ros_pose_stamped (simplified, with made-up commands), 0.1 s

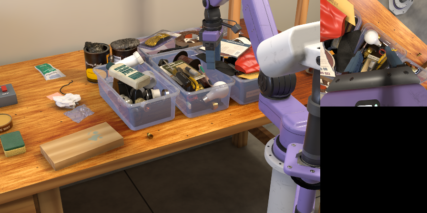R 331 -464 184, -7 0 -100, 1 100 0, 67. Camera -4 1014 876, 30 -81 -50, -94 -33 -2
pose: {position: {x: 0.3315, y: -0.4639, z: 0.1838}, orientation: {x: -0.005, y: -0.999, z: 0.000, w: 0.033}}
gripper: {position: 0.0669}

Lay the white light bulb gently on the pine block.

pose: {position: {x: 0.3260, y: -0.4664, z: 0.1528}, orientation: {x: -0.008, y: -0.999, z: 0.001, w: 0.032}}
